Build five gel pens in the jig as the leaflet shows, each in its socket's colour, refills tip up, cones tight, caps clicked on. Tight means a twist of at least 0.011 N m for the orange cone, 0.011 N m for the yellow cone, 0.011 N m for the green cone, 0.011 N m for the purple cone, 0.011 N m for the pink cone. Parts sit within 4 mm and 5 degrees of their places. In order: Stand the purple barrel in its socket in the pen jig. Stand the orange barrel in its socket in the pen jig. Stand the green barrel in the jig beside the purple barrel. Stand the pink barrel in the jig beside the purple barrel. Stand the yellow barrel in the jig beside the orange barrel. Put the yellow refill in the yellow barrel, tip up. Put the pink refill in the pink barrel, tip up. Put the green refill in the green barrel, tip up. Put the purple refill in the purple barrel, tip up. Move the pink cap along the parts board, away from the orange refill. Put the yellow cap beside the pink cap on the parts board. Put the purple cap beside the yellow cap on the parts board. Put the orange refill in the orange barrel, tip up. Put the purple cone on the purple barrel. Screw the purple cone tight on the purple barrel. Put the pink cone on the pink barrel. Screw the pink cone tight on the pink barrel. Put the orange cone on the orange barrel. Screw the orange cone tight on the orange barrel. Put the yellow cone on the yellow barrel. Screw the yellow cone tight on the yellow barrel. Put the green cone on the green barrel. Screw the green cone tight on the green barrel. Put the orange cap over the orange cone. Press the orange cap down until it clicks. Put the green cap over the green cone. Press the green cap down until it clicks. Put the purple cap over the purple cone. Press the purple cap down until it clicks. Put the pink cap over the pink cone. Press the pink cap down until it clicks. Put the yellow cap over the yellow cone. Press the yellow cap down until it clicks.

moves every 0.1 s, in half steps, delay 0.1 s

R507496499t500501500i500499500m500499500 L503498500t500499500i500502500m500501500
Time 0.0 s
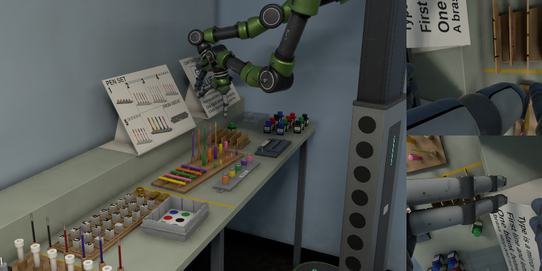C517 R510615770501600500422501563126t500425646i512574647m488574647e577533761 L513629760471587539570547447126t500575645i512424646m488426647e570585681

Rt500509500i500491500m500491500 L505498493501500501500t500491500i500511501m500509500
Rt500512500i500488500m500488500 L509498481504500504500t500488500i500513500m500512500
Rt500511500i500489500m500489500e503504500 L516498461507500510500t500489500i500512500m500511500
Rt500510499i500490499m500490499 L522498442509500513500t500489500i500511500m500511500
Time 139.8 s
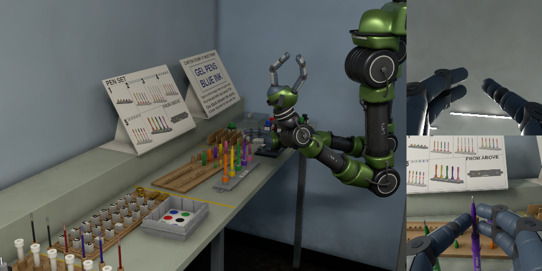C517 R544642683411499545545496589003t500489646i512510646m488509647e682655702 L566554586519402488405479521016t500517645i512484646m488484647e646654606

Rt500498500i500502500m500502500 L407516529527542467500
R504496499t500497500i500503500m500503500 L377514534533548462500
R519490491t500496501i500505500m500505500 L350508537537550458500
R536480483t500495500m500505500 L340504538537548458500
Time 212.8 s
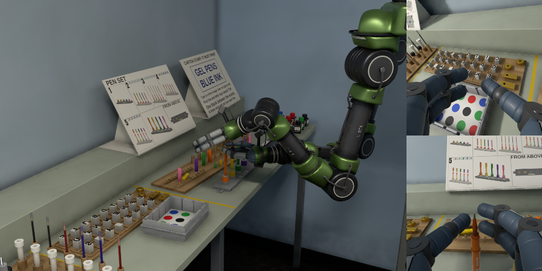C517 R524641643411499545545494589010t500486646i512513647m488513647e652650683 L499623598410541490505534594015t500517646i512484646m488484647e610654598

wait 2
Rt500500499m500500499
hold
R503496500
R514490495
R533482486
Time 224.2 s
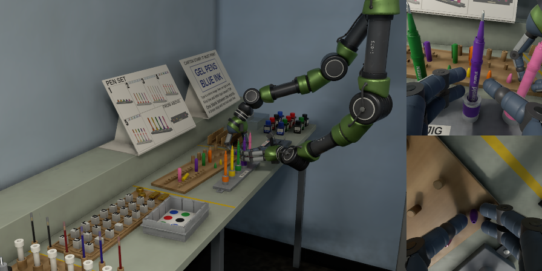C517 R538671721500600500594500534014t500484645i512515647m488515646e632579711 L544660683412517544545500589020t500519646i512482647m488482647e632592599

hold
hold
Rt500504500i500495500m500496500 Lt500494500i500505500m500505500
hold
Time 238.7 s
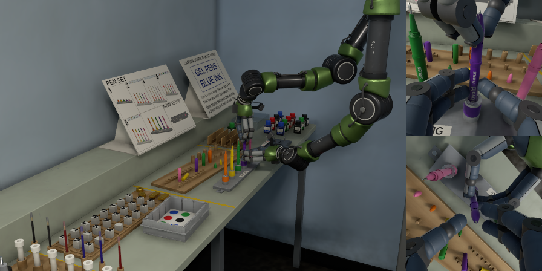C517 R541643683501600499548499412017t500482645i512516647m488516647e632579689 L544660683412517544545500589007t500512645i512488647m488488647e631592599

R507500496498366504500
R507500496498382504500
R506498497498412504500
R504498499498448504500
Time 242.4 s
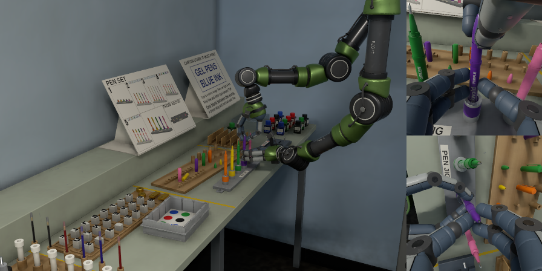C517 R543643684477597511415475545000t500491645i512510648m488504645e627576695 L544660683412517544545500589007t500512646i512488647m488488647e631592599

R501496499470640479500
R503498497472640487500i500493497
R504498496478642493500
R503498494487642498500
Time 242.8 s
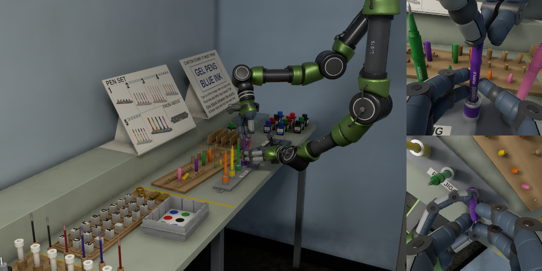C517 R543643683499600505474495596000t500490646i512510647m488504645e626576700 L544660683412517544545500589007t500512646i512488646m488488647e632592599

R502498493494644500500
R499498493500644503500
R497500494501642504500
R497500497501628504500
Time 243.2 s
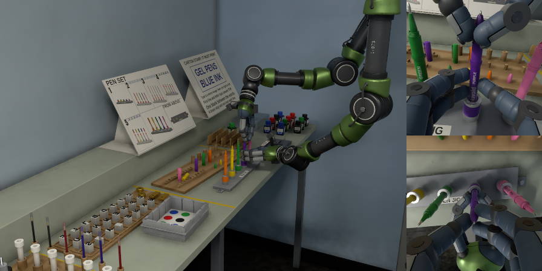C517 R543643683503600500554499584000t500490646i512509647m488504645e638583700 L544660683412517544545500589007t500512646i512488646m488488647e632592599

R499500499501606504500
R499500499501570504500
Rt500504498
hold
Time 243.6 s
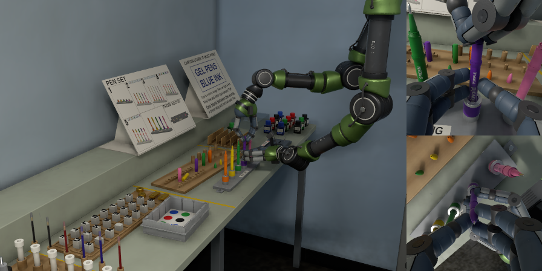C517 R543643682501600498594500534000t500490646i512509647m488504645e645586698 L544660683412517544545500589007t500512646i512488646m488488647e631592599

hold
hold
Rt500503499i500496498
Rt500501500i500499500
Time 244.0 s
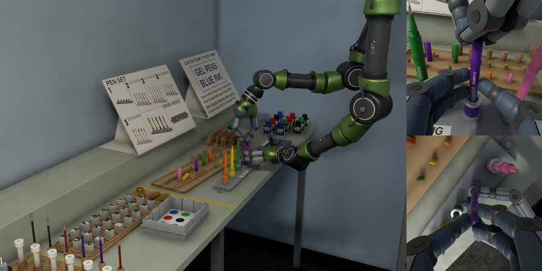C517 R542643682500600499596500529000t500490646i512509647m488504645e645586697 L544660683412517544545500589007t500512646i512488646m488488647e631592599

R503498500t500499500i500501500m500501500
Rt500498500i500502500m500503500
Rt500496500i500503500m500504500
Rt500495500i500504500m500505500
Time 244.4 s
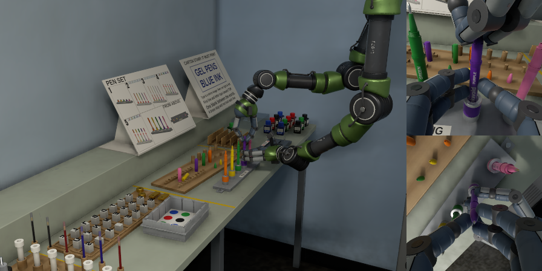C517 R543643682500600499596500529002t500489646i512511647m488505645e645586697 L544660683412517544545500589007t500512646i512488646m488488647e631592599

Rt500494500i500506500m500509501
Ri500504500m500508501
Rm500507501
hold
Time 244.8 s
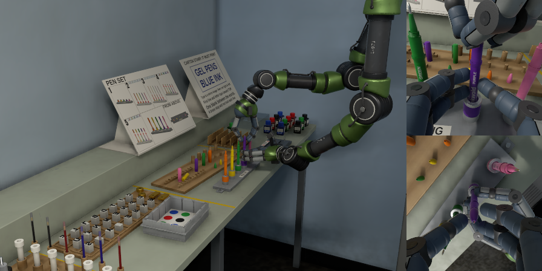C517 R543643682500600499596500529014t500483646i512516647m488512646e646586697 L544660683412517544545500589007t500512646i512488646m488488647e631592599

hold
R504500502501494499500
R504500502501484499500
R504498502501460499500
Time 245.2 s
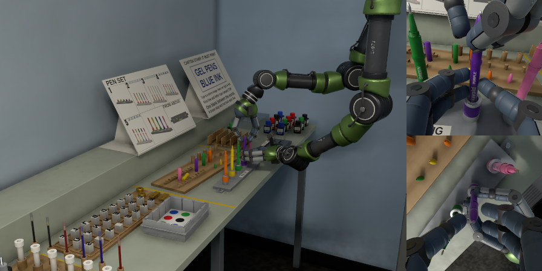C517 R543643682500600499595500530017t500482646i512517647m488516646e645586697 L544660683412517544545500589007t500512646i512488646m488488647e631592599

R503496500501432499500
R504496502501400499500
R506498503500376500500
R504498504497362500500
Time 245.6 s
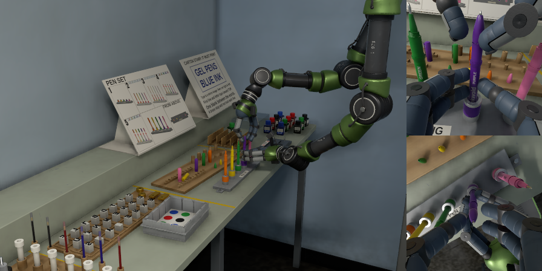C517 R543643682501600502575498567017t500482646i512517647m488516646e643585698 L544660683412517544545500589007t500512646i512488646m488488647e631592599

R505498506497356500500
R504496504501354499500
R504496504510356499500
R503496503520356504500
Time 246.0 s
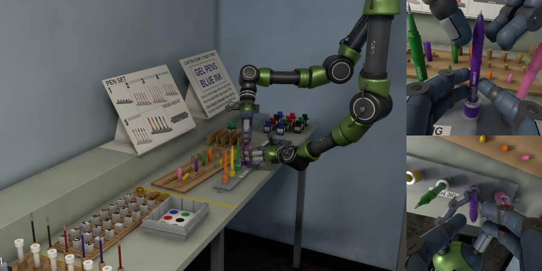C517 R544643683500600503501497600017t500482646i512517647m488516646e632580700 L544660683412517544545500589007t500512646i512488646m488488647e631592599

R504498502527358508500
R506500503529360517500
R506500503527362524500
R507500505519360526500
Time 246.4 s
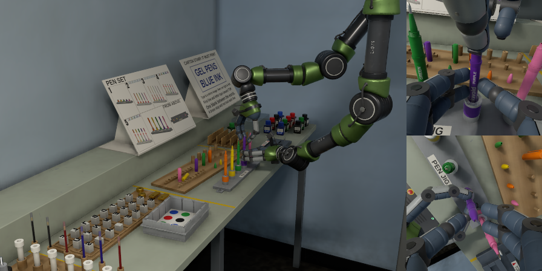C517 R543643684486598512429481567017t500482646i512517647m488516646e624575697 L544660683412517544545500589007t500512646i512488646m488488647e632592599

R504498507512358525500
R501498507505358514500
R497498508501356504500
R494498505505358490500
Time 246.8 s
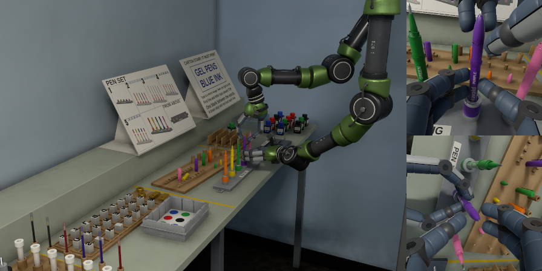C517 R543643685467594498406467493017t500482646i512517647m488516646e630579695 L544660683412517544545500589007t500512646i512488646m488488647e631592599

R490498501511358479500
R490498495521360475500
R490496493529360476500
R496496490535360482500
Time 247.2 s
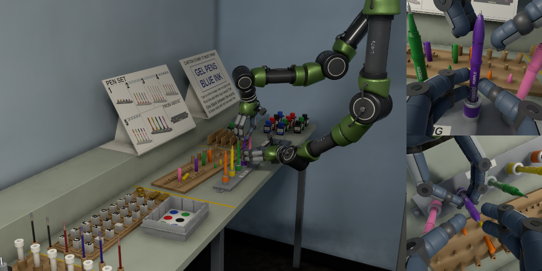C517 R541644685486598484439479424017t500482646i512517647m488516646e624575694 L544660683412517544545500589007t500512646i512488646m488488647e631592599

R498496489534360490500
R503498489527358497500
R505498490517358501500
R506498495508356503500
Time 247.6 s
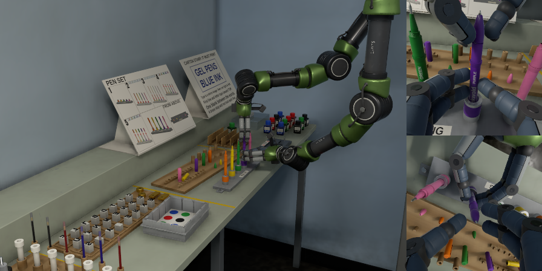C517 R541643683501600497515497401017t500482646i512517647m488516646e625574688 L544660683412517544545500589007t500512646i512488646m488489647e632592599

R506498495503358503500
R507500496501372504500
R507500496500392503500
R506500497498430504500
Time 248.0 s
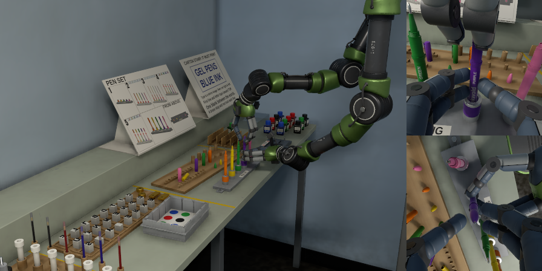C517 R541643683502600501576499435017t500482646i512517647m488516646e638582691 L544660683412517544545500589007t500512646i512488646m488488647e631592599

hold
hold
hold
R503498500500500500500
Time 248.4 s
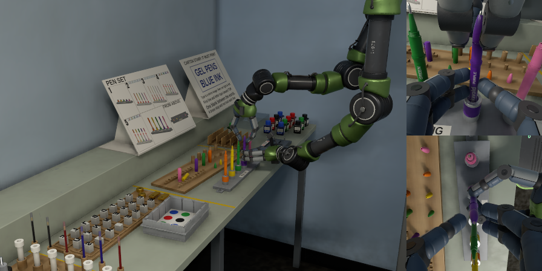C517 R542643682500600501592500461017t500482646i512517647m488516646e642584693 L544660683412517544545500589007t500512646i512488646m488488647e631592599

hold
Rt500506499i500494499m500495500
R501498499499500501500
Ri500494499
Rt500504500i500495500m500495500
Rt500504500i500496500m500495500
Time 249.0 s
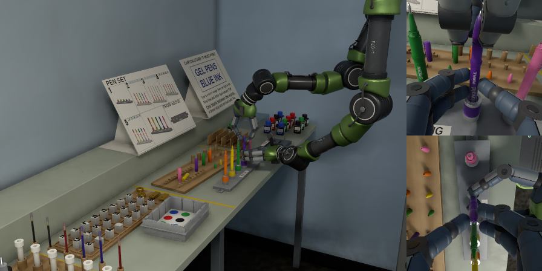C517 R542643682500600500592500461007t500487645i512512646m488512646e643585693 L544660683412517544545500589007t500512646i512488646m488488647e631592599

Ri500495500m500495500
Rt500499500i500501500m500495500
Rt500502499i500497499m500499499
R501498501500516500500t500508497i500493497m500496498
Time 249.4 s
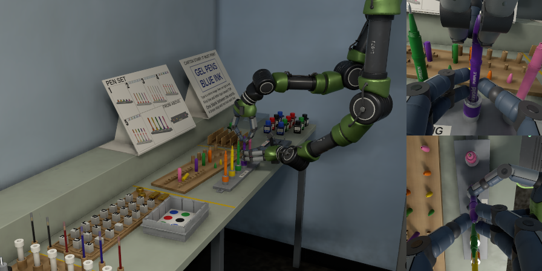C517 R542643682500600500592500461002t500489646i512510647m488508647e643585693 L544660683412517544545500589007t500512646i512488646m488488647e631592599

R500498503500546500500t500514494i500488495m500492496
R497498503499582499500t500514493i500487494m500491495
R497498503500614500500i500486494m500493497
R497498506499634499500t500511495
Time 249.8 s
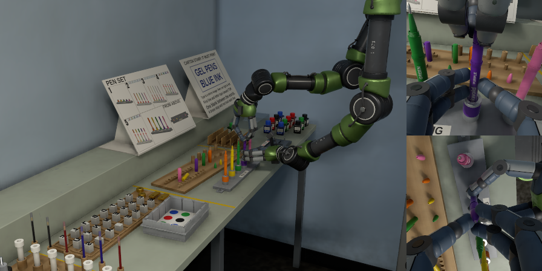C517 R541643683500600500582499442000t500492644i512510647m488502644e640583692 L544660683412517544545500589007t500512646i512488646m488488647e631592599

R498498507497642497500
R501498510490644498500
R504498510482644498500
R508498512473642503500
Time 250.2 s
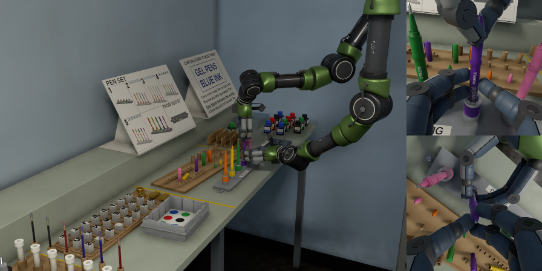C517 R541643683500600496517496401000t500492644i512510647m488501644e627576688 L544660683412517544545500589007t500512646i512488646m488489647e631592599

R512498510466642510500
R517500509468640518500
R518500505474642522500
R517500501484642521500
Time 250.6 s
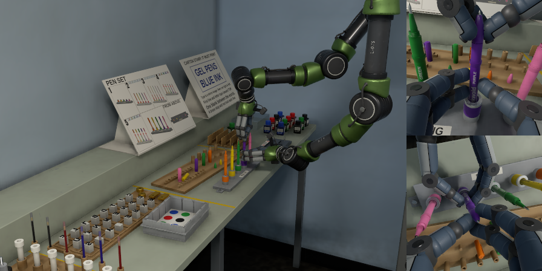C517 R541644685486598484440478423000t500493644i512510647m488501644e624575693 L544660683412517544545500589007t500512646i512488646m488489647e632592599

R513498496491644514500
R510498493496644504500i500485493
R507498493496644490500
R505498493492642480500
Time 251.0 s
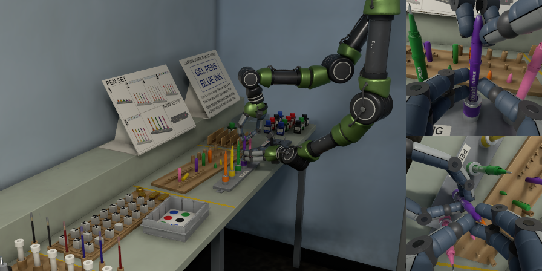C517 R543644685467594498406467493000t500493644i512510647m488501644e630579695 L544660683412517544545500589007t500512646i512488646m488488647e632592599

R502496496484642471500
R500496497477642469500
R501496499470640473500
R501496499470642482500
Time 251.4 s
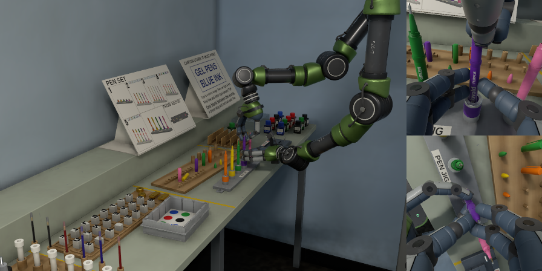C517 R543643684486598512429481568000t500493644i512510647m488501644e624575696 L544660683412517544545500589007t500512646i512488646m488488647e631592599

R503498497473642492500
R503498494482644498500
R503498494490646501500
R500498494497646503500
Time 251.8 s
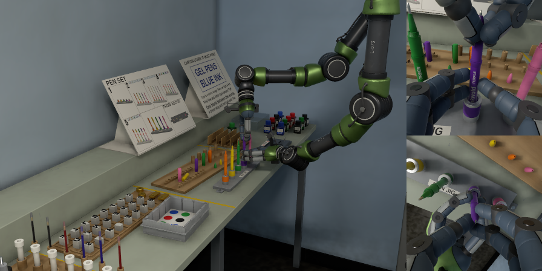C517 R543643683501600502502498600000t500493644i512510647m488501644e630579700 L544660683412517544545500589007t500512646i512488646m488488647e632592599

R497498494500646503500
R496498496501638504500
R497500497501622504500
R499500499501590504500
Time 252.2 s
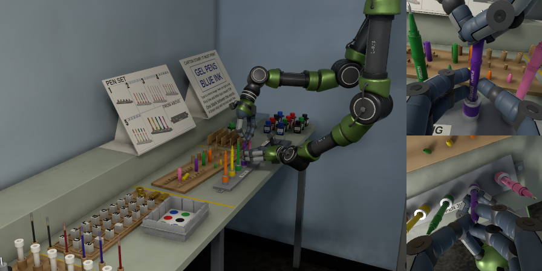C517 R543643682502600500576498565000t500492644i512510647m488501644e641584699 L544660683412517544545500589006t500512646i512488646m488488647e632592599

R500500500501552504500
hold
Ri500484493
hold
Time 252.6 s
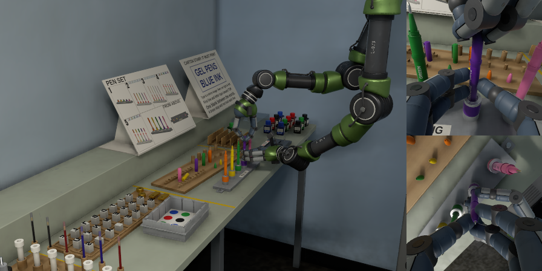C517 R542643682500600499595500530000t500492644i512509647m488501644e645586697 L544660683412517544545500589006t500511645i512488647m488488647e632592599

hold
Rt500505498i500492497m500498499 Lt500498499i500502499m500502499
R503498500t500501500i500500501m500500501 Lt500499500i500500501m500501500
Rt500499500i500502500m500502500 Lt500502500i500498500m500498500
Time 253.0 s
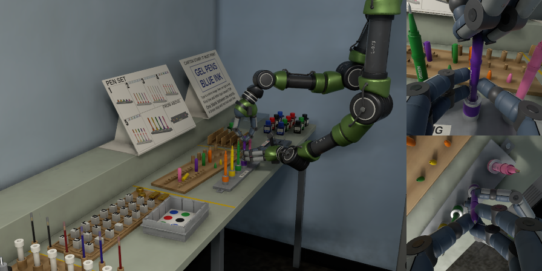C517 R542643682500600500596500530000t500492645i512509647m488501644e645586697 L544660683412517544545500589007t500511645i512487647m488488647e632592599

Rt500498500i500503500m500503500 Lt500503500i500497500m500497500
Rt500497499i500504499m500504499 Lt500504500i500496499m500496500
Rt500493500i500506499m500510501 Lt500506500i500496500m500495500
R503498500t500492500m500511502 L503498500i500497500
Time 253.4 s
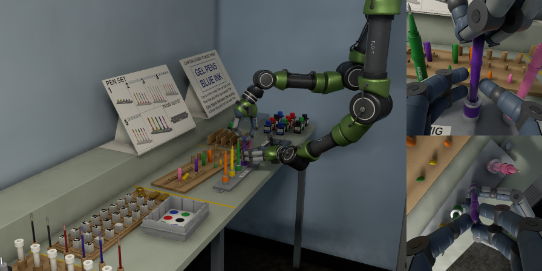C517 R542643682500600500596500530002t500489644i512513647m488504644e645586697 L544660683412517544545500589013t500515645i512484647m488485647e631592599

Rt500495501i500503500m500510503
Rm500507502
hold
hold
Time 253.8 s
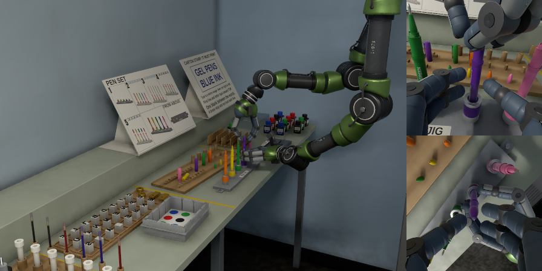C517 R543643682500600500596500530016t500483645i512517647m488515646e645586697 L544660683412517544545500589020t500519646i512482647m488482647e632592599

hold
R503486500t500499500m500501500 L514500495
R503462500 L532500484
R495448521500502503500 L551498488
R483450556500502508500 L565498506
